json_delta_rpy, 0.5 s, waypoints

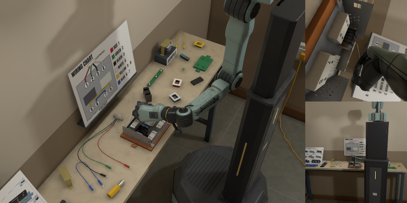R 357 308 87, 77 -52 -37, 57 82 4, 0, tips 22 44 129, 25 66 131, 8 54 76, -13 52 67. Base. Camera -427 1306 1472, 40 -56 -73, -81 -59 0

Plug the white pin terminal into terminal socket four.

{"arm": {"position": {"x": 0.0, "y": 0.1, "z": -2.8}, "rotation": {"roll": 0.0, "pitch": 0.1, "yaw": 0.1}, "thumb": {"thumb_x": 0.9, "thumb_y": 6.2, "thumb_z": -2.9}, "index": {"index_x": 1.2, "index_y": -6.0, "index_z": -3.2}, "middle": {"middle_x": 0.0, "middle_y": 0.2, "middle_z": 0.6}, "ring": {"ring_x": 0.0, "ring_y": 0.1, "ring_z": 0.0}}}
